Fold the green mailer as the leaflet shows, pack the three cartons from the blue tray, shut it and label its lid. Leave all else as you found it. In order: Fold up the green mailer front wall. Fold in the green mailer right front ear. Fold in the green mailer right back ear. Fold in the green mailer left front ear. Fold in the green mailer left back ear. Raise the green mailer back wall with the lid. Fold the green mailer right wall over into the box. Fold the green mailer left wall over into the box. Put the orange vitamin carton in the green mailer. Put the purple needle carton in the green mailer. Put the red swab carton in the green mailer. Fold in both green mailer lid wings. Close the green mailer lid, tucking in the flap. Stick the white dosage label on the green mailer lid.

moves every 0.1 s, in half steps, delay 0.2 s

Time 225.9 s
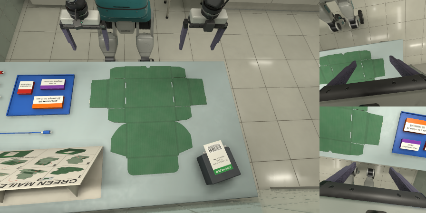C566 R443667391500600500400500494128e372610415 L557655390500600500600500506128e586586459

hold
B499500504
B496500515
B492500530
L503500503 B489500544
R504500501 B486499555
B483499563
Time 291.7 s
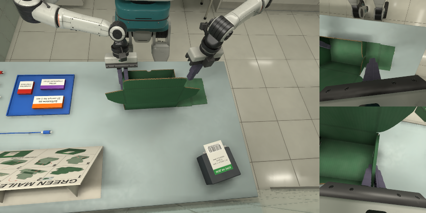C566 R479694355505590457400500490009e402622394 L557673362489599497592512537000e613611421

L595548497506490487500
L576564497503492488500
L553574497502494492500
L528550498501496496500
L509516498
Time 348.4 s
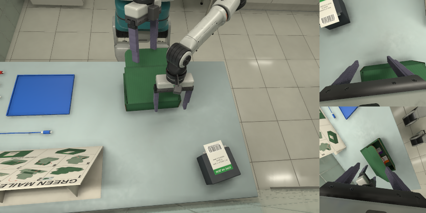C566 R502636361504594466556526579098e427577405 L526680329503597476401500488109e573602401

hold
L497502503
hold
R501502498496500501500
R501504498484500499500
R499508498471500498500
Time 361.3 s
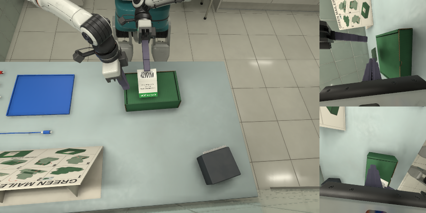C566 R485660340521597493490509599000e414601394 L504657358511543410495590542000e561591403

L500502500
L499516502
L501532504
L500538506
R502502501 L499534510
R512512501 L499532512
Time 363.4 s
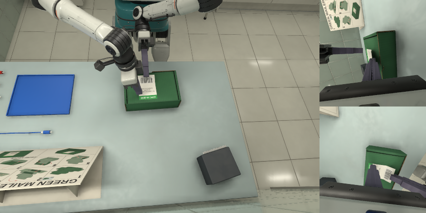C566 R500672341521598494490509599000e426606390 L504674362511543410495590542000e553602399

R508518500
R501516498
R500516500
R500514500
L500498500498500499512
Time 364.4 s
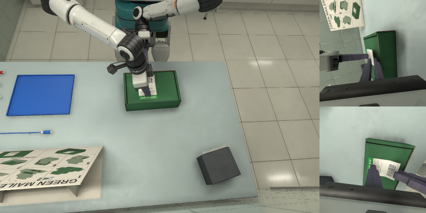C566 R506677342521597493490509599000e429608389 L504674362511542410495591542012e553602399

R500510500 L497472539504500501500e482452520
R499498502 L508460536516500501500e522442523
R500486508 L524456524529498502500
R497486537e476476510 L545466511534498504500
R492498562 L560480503536500504540
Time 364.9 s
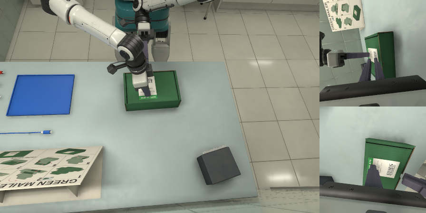C566 R506676342521597494490509599000e429607389 L504667369510550414494587549012e558591403

R491514543 L567488499536500504540
R498522514 L570488498536500504540
R501518502 L570488498534500504540
R500508500 L567488499534500504500
R499498502 L567488499536500504500
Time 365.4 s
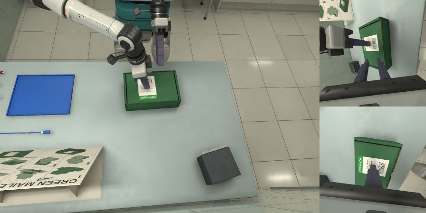C566 R505677351522597493490510599000e423605390 L522662370508576436491565576052e591590413

R500486508 L571486498532500503500e566516545
R496486536 L581482495520500502500e562514550
R493496560 L590476491508500500500
R495512544 L597474489
R498524514 L593476490
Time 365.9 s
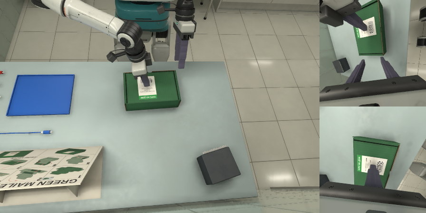C566 R504675357521597493490509599000e420603392 L542657369504591458489542590060e611596427

R499520502 L557486492
R500510500 L518496497
hold
hold
hold
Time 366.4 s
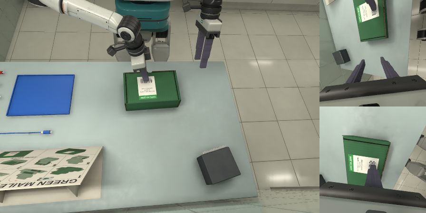C566 R503677361522597493490509599000e419603392 L558653368504591458489542590060e619600435

R494468498501500502540
R484426497498500506540
R458416494496500505540
R429436492496500505540
R410458488496500505535e442478529
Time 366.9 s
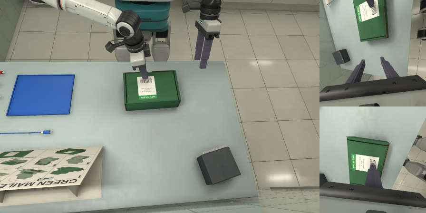C566 R501667361519598492490510599014e417598395 L558653368505591458489542590060e619600435

R403472488498500508500
R401476490498500508500
R399478489498500508500
R400476487496500507500
R407478489498500506500
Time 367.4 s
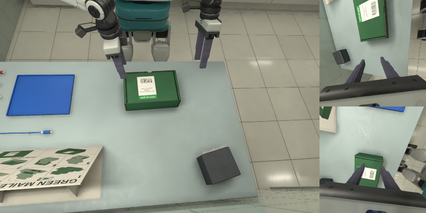C566 R475657357514598489489513599060e399595403 L558653368505591458489542590060e619600435

R443488494499500504500
R482496497
hold
hold
hold
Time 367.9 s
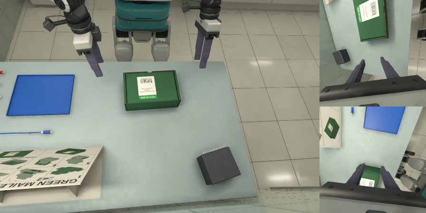C566 R459653355511599487489514598060e392597408 L558653368505591458489542590060e619599435

hold
hold
hold
hold
hold
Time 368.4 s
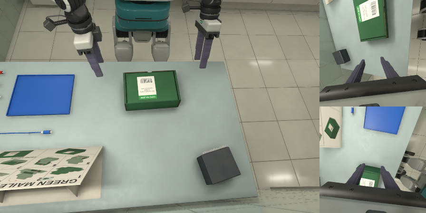C566 R459653355510599487489514598060e392596408 L558653368505591458489542590060e619599435

hold
hold
hold
hold
hold
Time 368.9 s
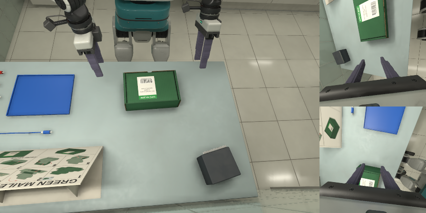C566 R459653355510599487489514598060e392596408 L558653368505591458489542590060e619599435

done
